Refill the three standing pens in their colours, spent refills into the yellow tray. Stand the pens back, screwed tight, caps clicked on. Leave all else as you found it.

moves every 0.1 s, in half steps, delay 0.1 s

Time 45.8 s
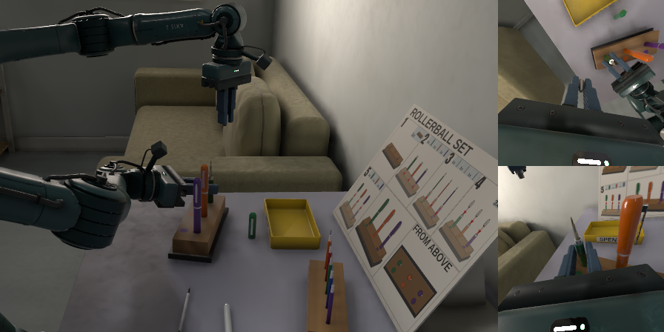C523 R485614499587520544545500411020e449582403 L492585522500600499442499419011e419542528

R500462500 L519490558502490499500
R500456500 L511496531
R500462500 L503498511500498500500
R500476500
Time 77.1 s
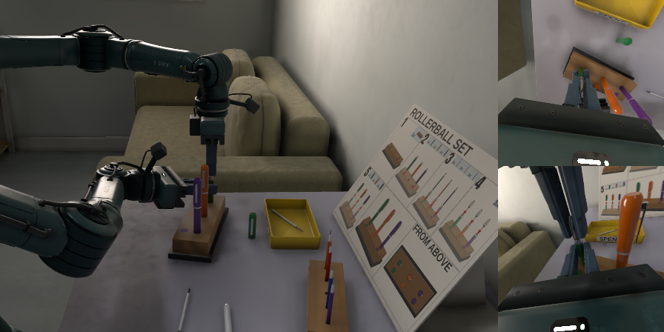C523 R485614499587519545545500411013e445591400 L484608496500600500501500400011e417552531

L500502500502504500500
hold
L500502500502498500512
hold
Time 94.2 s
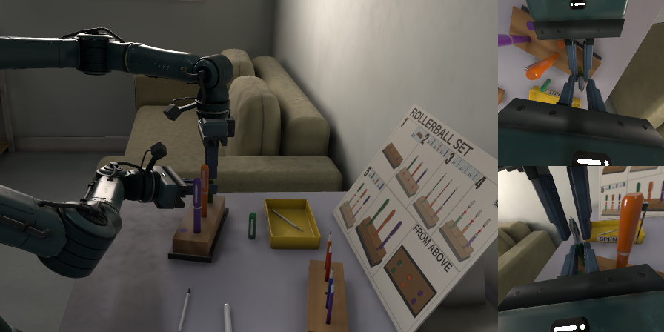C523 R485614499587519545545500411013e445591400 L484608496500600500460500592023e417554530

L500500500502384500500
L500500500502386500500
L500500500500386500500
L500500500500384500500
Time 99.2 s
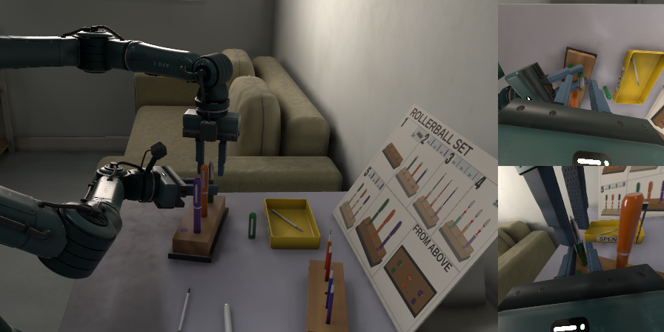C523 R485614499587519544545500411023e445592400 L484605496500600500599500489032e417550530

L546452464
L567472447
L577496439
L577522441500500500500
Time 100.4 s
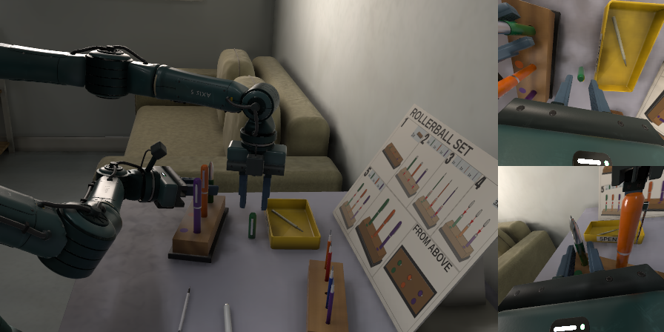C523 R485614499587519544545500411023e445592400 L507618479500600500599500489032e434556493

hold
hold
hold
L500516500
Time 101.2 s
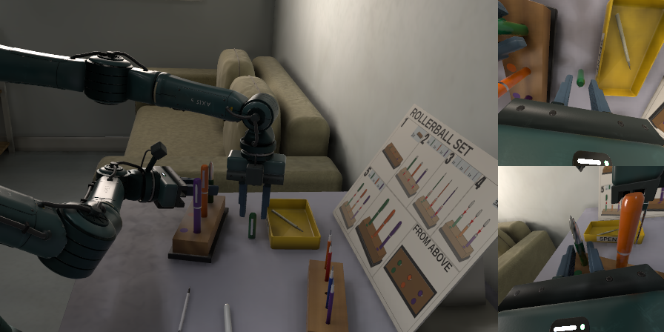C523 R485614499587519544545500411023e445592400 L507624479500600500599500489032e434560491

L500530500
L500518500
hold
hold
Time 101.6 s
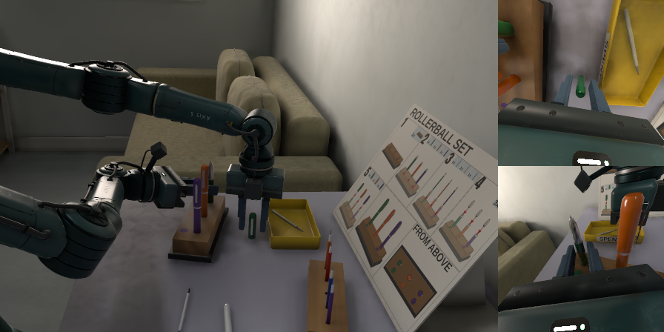C523 R485614499587519544545500411023e445592400 L507630479500600500599500489032e434562488

L500498500500500500468
hold
hold
hold
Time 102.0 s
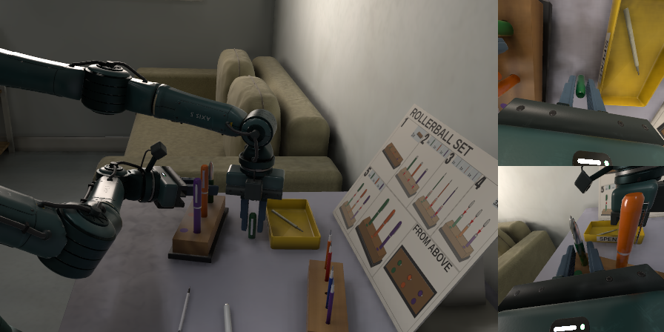C523 R485614499587519544545500411023e445592400 L507630479500600500599500489015e434562488

hold
hold
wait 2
L500472500
L500442500
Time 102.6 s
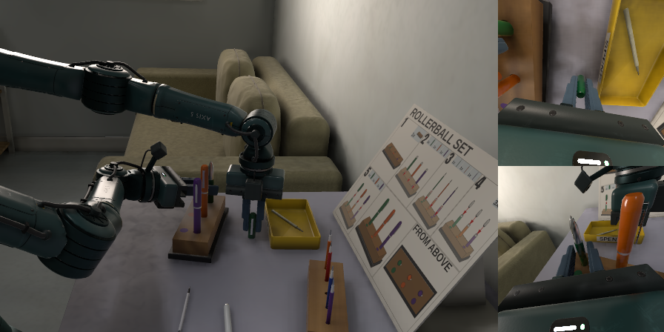C523 R485614499587519544545500411023e445592400 L507628479500600500599500489015e434561490

L502412500
L500400500
L498392501
L490394506
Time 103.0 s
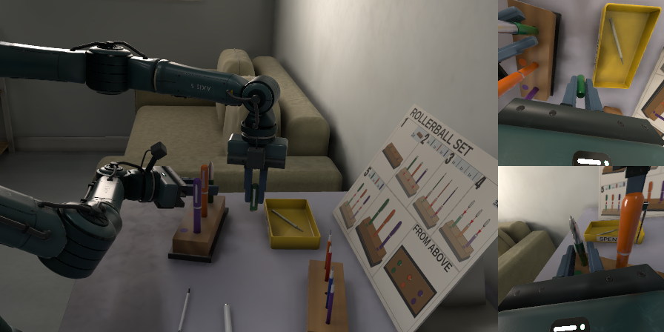C523 R485614499587519544545500411023e445592400 L507608479500600500599500489015e434551496

L472402520
L453418538
L433446553
L421472560
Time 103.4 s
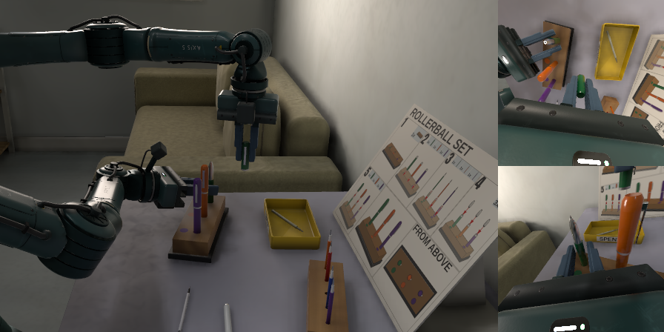C523 R485614499587519544545500411023e445592400 L498591486500600501599500489015e429543513

L421494560500500500500
L431506553
L457522532
L483530512
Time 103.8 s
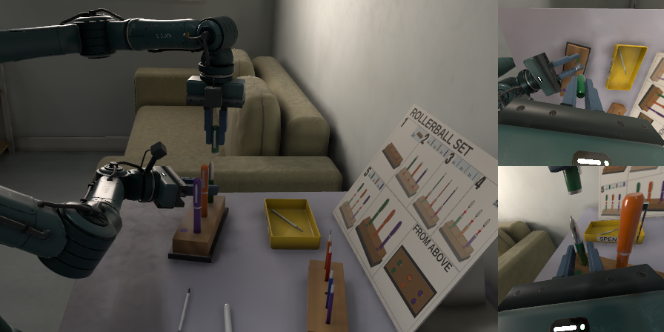C523 R485614499587519545545500411023e445592400 L485591496501600500599499489015e418545530

L498522501
L500508500
hold
hold
hold
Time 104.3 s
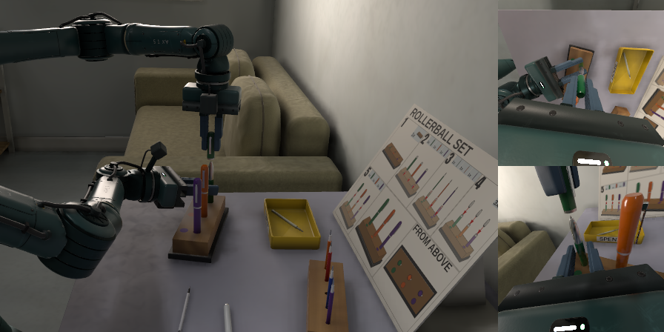C523 R485614499587519544545500411023e445592400 L484594496500600500599500489015e417546530

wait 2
L501508502
L501516504
L501520504
L500520502
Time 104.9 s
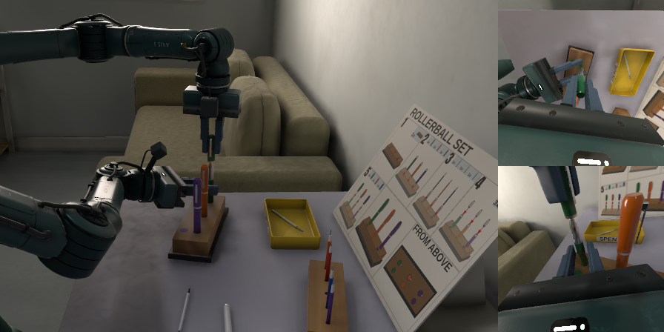C523 R485614499587519544545500411023e445592400 L484597497500600500599500489015e417547531

L500518500
L500516500
hold
L500504500
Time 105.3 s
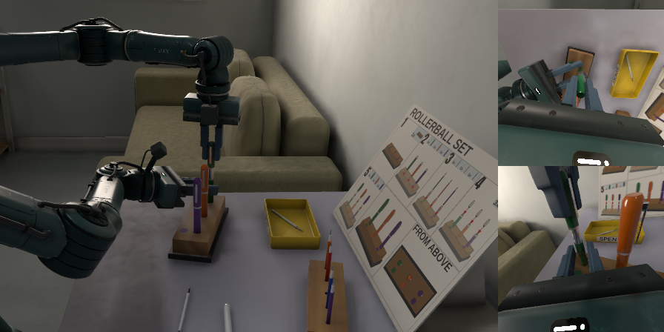C523 R485614499587519544545500411023e445592400 L484600497500600500599500489015e417549531

hold
hold
L500516500
L500532500
L500538500
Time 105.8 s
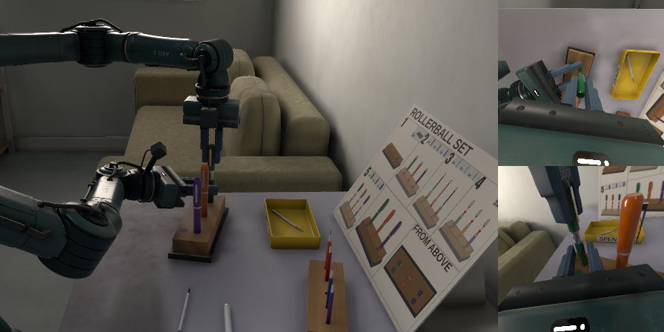C523 R485614499587519544545500411023e445592400 L484603497500600500599500489015e417550531

L498532500
L498528500
L498532501
L497534503
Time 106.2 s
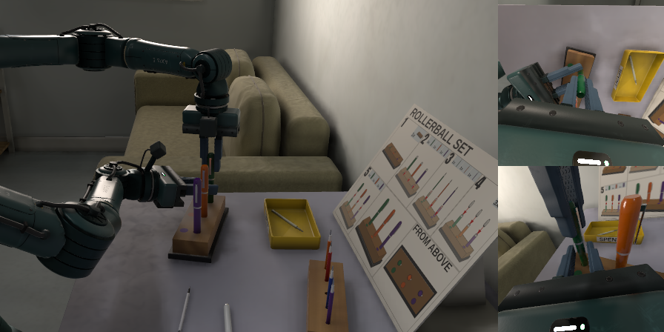C523 R485614499588519544545500411023e445591400 L484606496501600500599499489015e417552531

R502502500
hold
hold
R502502500500500500477 L500512502
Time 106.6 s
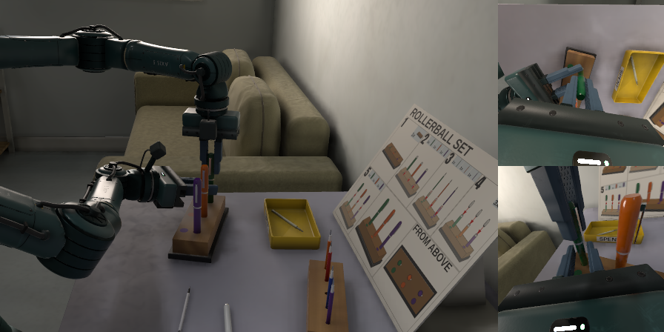C523 R485614499587519544545500411023e445592400 L484607496501600500599499489015e417552531

L500502502
L500500500
hold
L500496500
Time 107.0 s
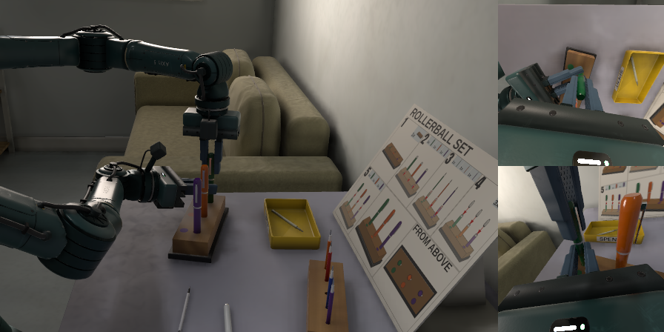C523 R485614499587519545545500411013e445592400 L484607497500600500599500489015e417552531

L500494500
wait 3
R502502500498500501519 L500500500500500500519
L500502500
hold
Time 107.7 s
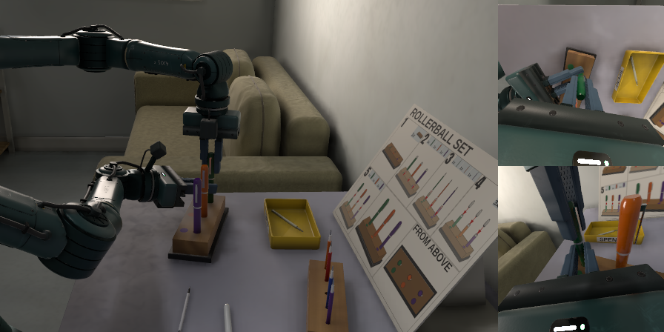C523 R485614499587520545545500411019e445591400 L484607497500600500599500489020e417552531

R496500499 L500498500
R480496491 L500480500
R460492480 L500456498
R445488463 L497440487
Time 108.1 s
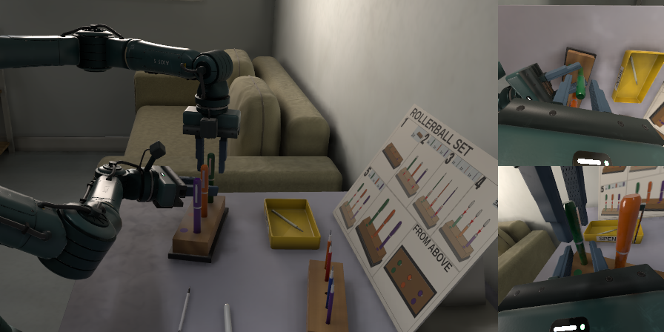C523 R483614498587520545546500411032e445592398 L484604497500600500599500489034e417550531

R445490447 L495438470
R462494431 L493456445
R480498423 L491480428
R494502434 L492494434
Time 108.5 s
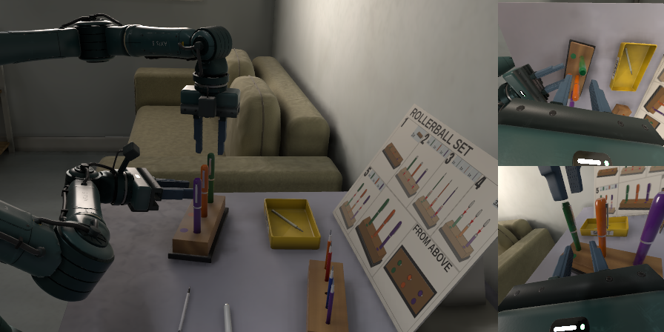C523 R473612485587520545546500411032e447595387 L483593488500600500599500489034e420546527

R497502456 L495498455
R499502479 L497498479
hold
L500500500
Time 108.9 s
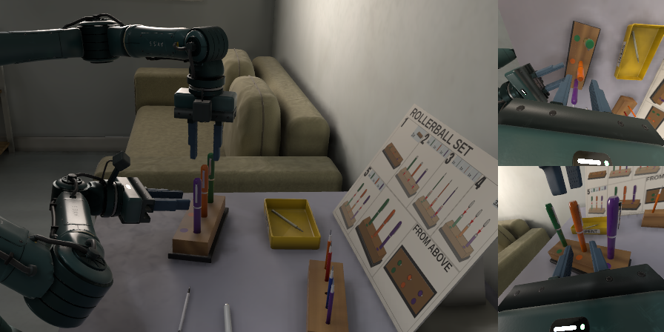C523 R473612477587520545546500411032e448596381 L482593480500600500599500489034e422546525

R500500500
hold
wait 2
R515502508 L500518500
R531504514 L500536500
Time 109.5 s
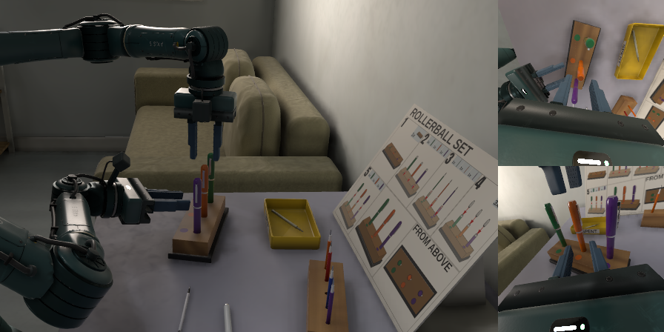C523 R474612478587520544545500411032e448596382 L482594480500600500599500489034e422546525

R541506519 L500546498
R539508518 L500544498
R535506517 L500540498
R530504514 L500532500
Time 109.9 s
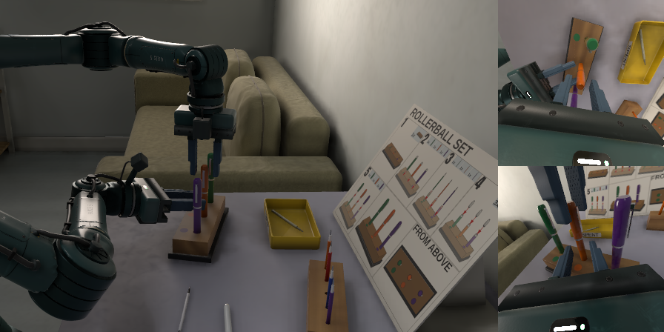C523 R482614482587520544545500411032e449594384 L482603480500600500599500489034e422551525

R516502508 L500518500
hold
hold
R500500500500500500468 L500500500500500500466
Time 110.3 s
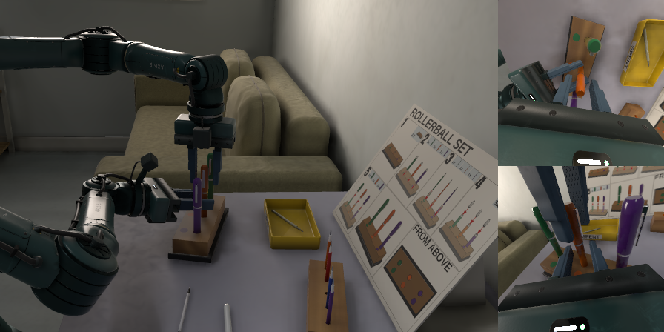C523 R484614483587520544545500411032e449594385 L482605480500600500599500489034e422552525

hold
hold
hold
hold
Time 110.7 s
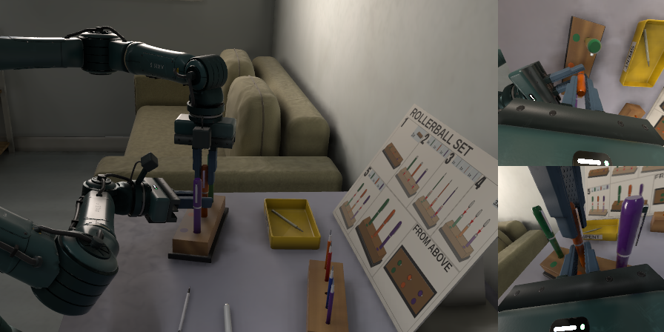C523 R484614483587520544545500411013e449594385 L482605480500600500599500489015e422552525

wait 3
L500484500
L500468500
L500454498e505470497
L502440499
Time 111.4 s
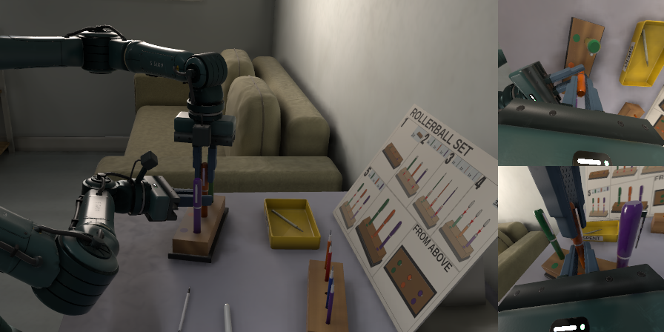C523 R484613483587520545545500411013e449594385 L482602480500600500599500489015e422549525

L500434500
L506426500
L536448495
L568486492
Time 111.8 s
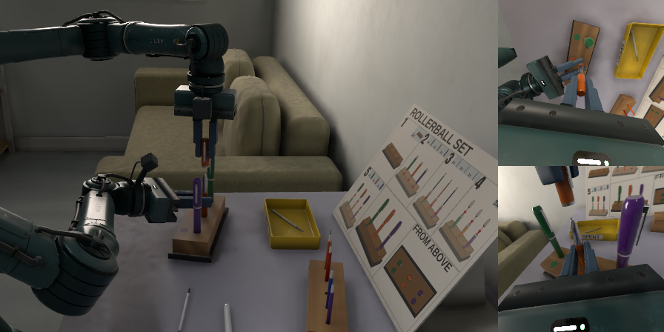C523 R484614483587520545545500411013e449594385 L484588480500600500599500489015e424542522

L585526491
L585554491500500500500
L562582493
L538600497
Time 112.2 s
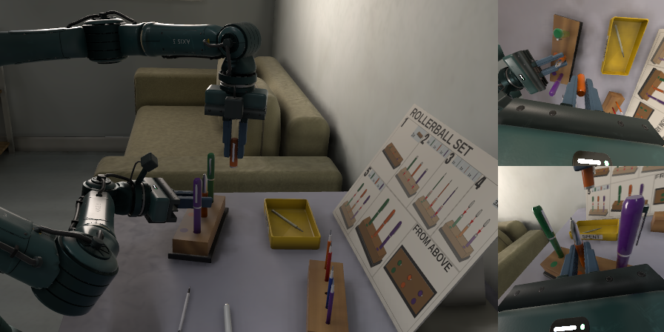C523 R484614483587520545545500411013e449594385 L500594478499600500599501489015e432546505

L516610500
L506610500
L500604500
L498594501
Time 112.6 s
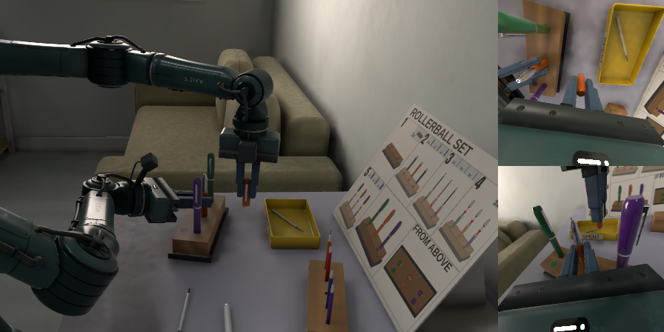C523 R484614483587520545545500411013e449594385 L504616478500600500599500489015e432557501

L500566500
L500540500
L500522500
L500516500
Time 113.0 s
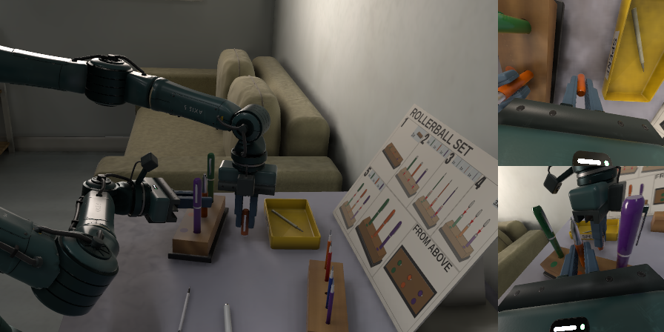C523 R484614483587520545545500411013e449594385 L503629478500600500599500489015e432562499

L500508500
hold
hold
L500504500500500500515
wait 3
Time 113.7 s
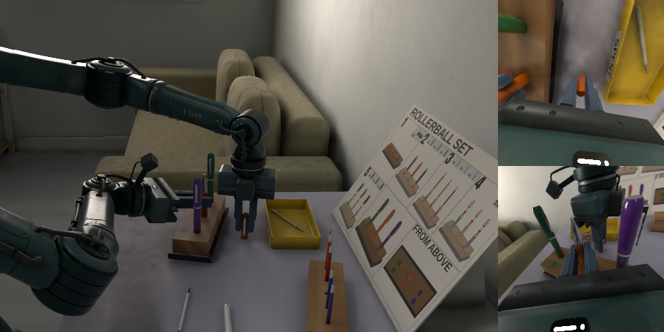C523 R484614483587520545545500411013e449594385 L503630478500600500599500489015e432562499

hold
hold
hold
hold
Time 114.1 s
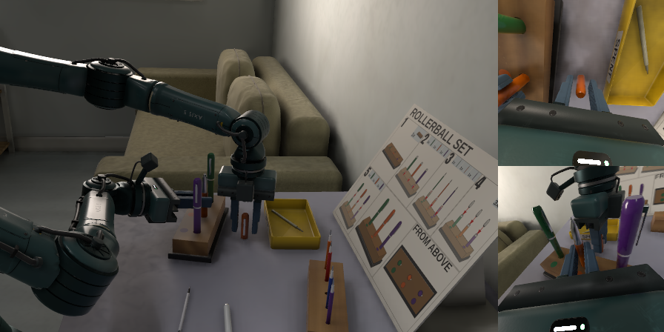C523 R484614483587520545545500411013e449594385 L503630478500600500599500489030e432563499

L500484500
L500458500
L500430500
L500410500
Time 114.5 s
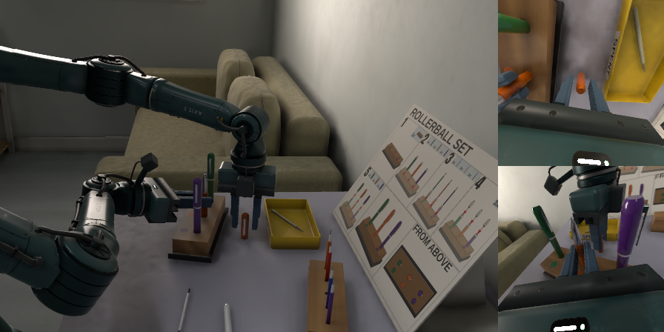C523 R484614483587520545545500411013e449594385 L503625478500600500599500489030e432559501

L500398500
L496394501
L477406502
L447424505
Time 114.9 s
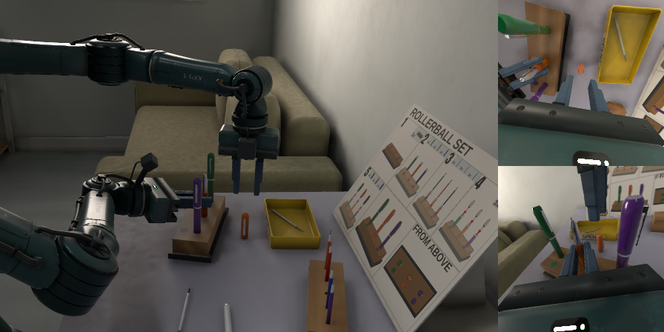C523 R484614483587520545545500411013e449594385 L503603478500600500599500489030e431548506

L421454509
L406484511
L421520509
L453554505
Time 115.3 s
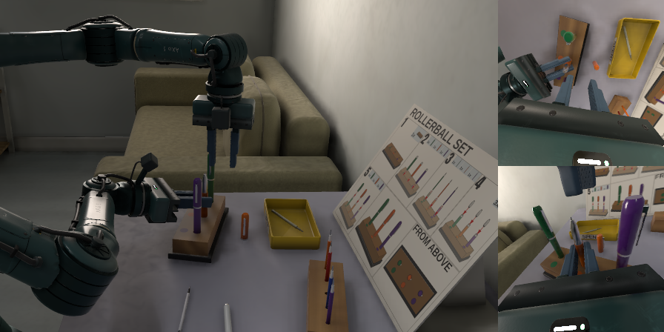C523 R484614483587520545545500411013e449594385 L486596480501600500599500489030e423547523

L484568500
L496558501
L500534500
L500514500
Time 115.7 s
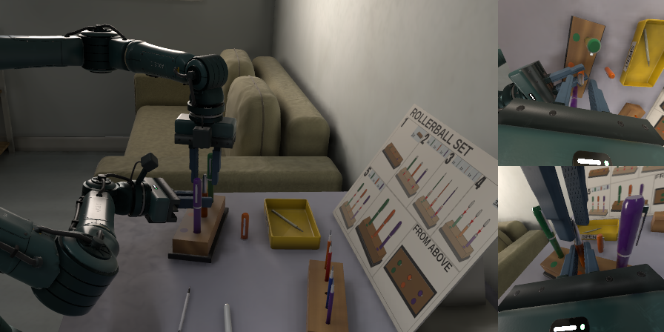C523 R484614483587520545545500411013e449594385 L482607480500600500599500489030e422552525

hold
hold
L500500500500500500470
hold
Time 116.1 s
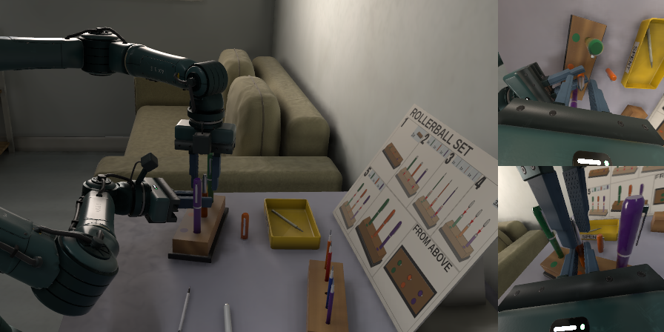C523 R484614483587520545545500411013e449594385 L482608480500600500599500489025e422552525

hold
hold
hold
hold
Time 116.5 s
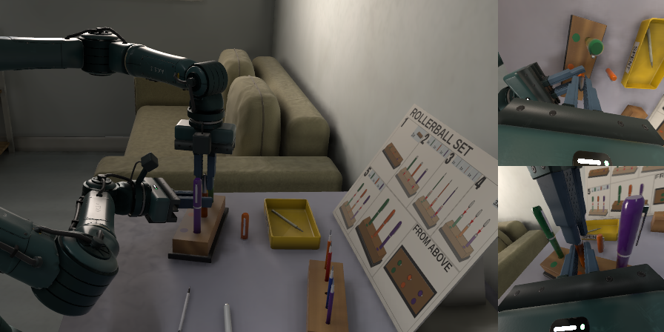C523 R484614483587520545545500411013e449594385 L482608480500600500599500489011e422552525

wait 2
L500500500502458500500
L500500500502416500500
L500500500500396498500
L500500500500396498500
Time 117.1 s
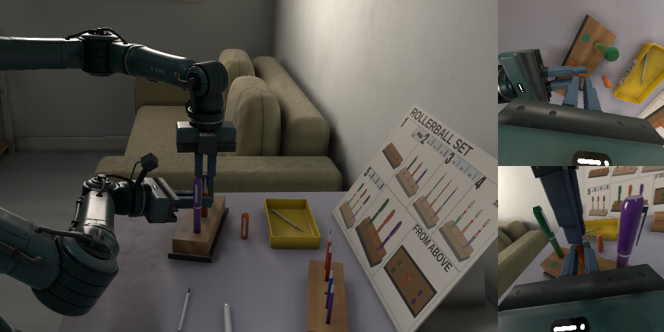C523 R484614483587519545546500411013e449594385 L482608480500600500593500537011e422553525

L500500500500396500500
L500500500502396500500
L500500500502396500500
L500500500502396499500
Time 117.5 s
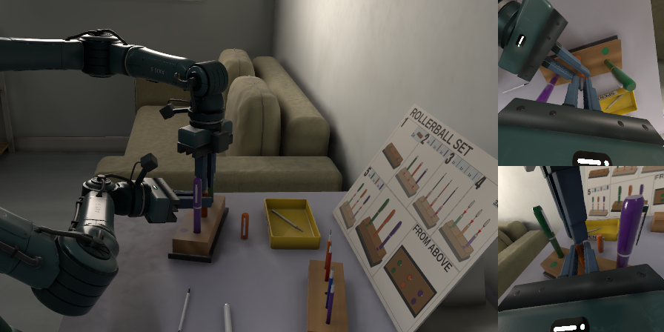C523 R484614483587519545545500411013e449594385 L482608480499600500542500591011e422553524

L500500500500394498500
L500500498500396498500
L500500498500396500500
L500500498502396500500
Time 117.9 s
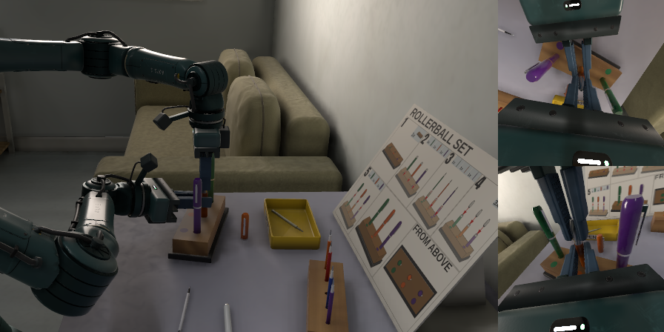C523 R484614483587519545545500411013e449594385 L482608480500600500468500595011e422554525

L499500498502394500500
L499500498500396498500
R500500500498500500500 L500500498500396498500
L500500498500396500500
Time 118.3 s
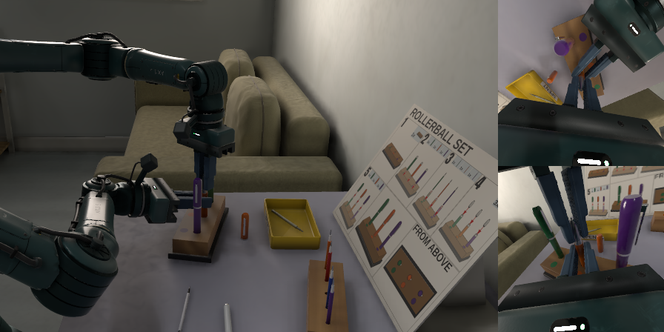C523 R484614483587519545545501411013e449594384 L482608480500600500412500547011e421555525

L500500498500396500500
L500500498500396500500
L500500498500396500500
L500500498502402500500
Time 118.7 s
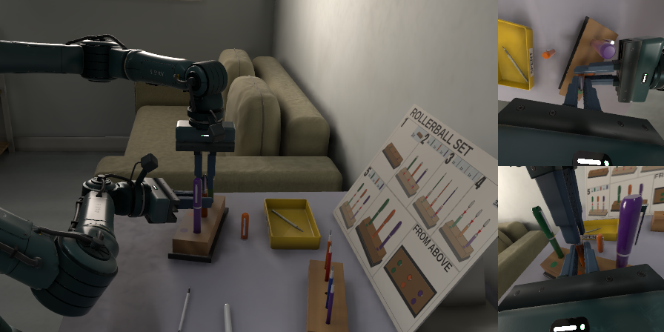C523 R484614483587519544545501411013e449594384 L482608480500600500404500473011e421556524

L502500499502438500500
L502500499500476500500
hold
hold
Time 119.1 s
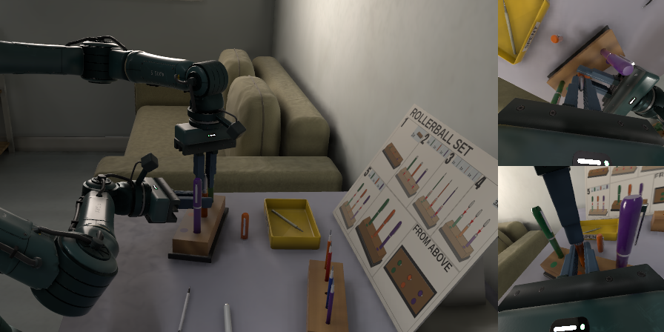C523 R484614483587520544545501411013e449594384 L482608480499600500415499447011e422557524

L502500499500500498512
hold
hold
L500500500500502500500
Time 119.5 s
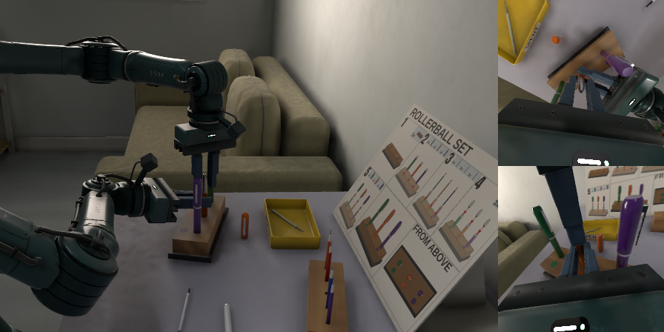C523 R484614483587519545545500411013e449594385 L482608480500600500415500447023e422557524

L500500500500510500500
L500500500500548500500
L500500500500588500500
L500500500500610500500
